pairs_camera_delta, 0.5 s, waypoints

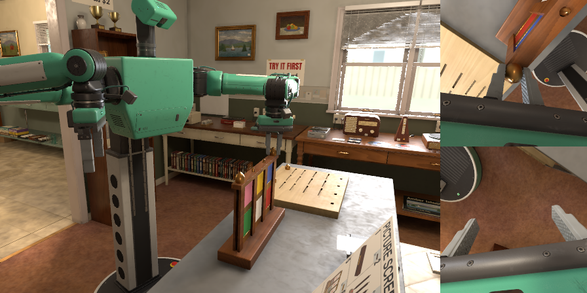R -291 28 702, -1 97 25, 20 25 -95, 110. L 183 15 1044, -1 97 25, -100 -1 -1, 24. Base. Camera 527, 1 -97 -25

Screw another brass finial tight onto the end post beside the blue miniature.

R: position x=+0 y=+0 z=+0 | L: position x=+0 y=+0 z=+0 rotation rx=-0.6 ry=+59.5 rz=+15.4 grip=-24 | base forward=+0 left=+0 turn_left=+0.0
